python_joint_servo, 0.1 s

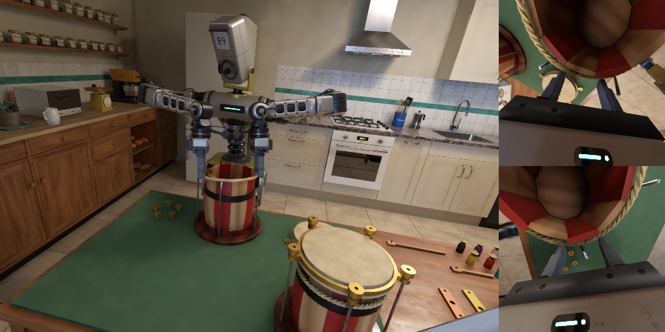R joints 100 12 -96 82 93 -78 -38, 497 18 214, 18 10 -98, 93 31 20, 60. L joints 115 46 -110 114 93 -85 -4, 430 205 225, 16 14 -98, -92 -34 -20, 60. Torso joints 476. Base. Camera 1272 341 572, -91 -19 -36, -23 97 8
right.servo_j([1.748, 0.211, -1.684, 1.438, 1.617, -1.365, -0.664])
right.gripper.move(0.060)
left.servo_j([2.000, 0.806, -1.918, 1.990, 1.621, -1.483, -0.073])
left.gripper.move(0.060)
torso.move(0.476)
base.move(0.000, 0.000, 0.000)

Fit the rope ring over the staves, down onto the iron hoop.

right.servo_j([1.758, 0.146, -1.660, 1.323, 1.697, -1.451, -0.738])
left.servo_j([1.988, 0.810, -1.885, 1.919, 1.713, -1.485, -0.165])
